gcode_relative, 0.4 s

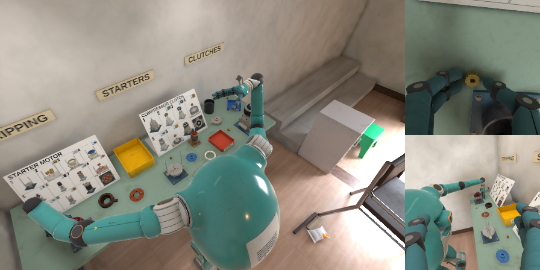R 329 -286 433, 5 99 -16, 98 -8 -16, 126, tips 0 -75 146, 12 74 147, -12 74 147. L 483 633 18, -8 -1 -100, 1 -100 1, 31, tips 0 25 146, 12 -23 146, -12 -23 147. Base. Camera -241 340 1087, 52 -44 -73, -65 -76 0

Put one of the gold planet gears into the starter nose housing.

T2 G91 G1 X0.2 Y0.5 Z-0.8 A0.0 B0.0 C0.0 S12.7
T2 M100 (thumb) 0.0 -11.8 -0.2
T2 M100 (index) 0.0 11.4 -1.0
T2 M100 (middle) 0.0 12.1 -0.6
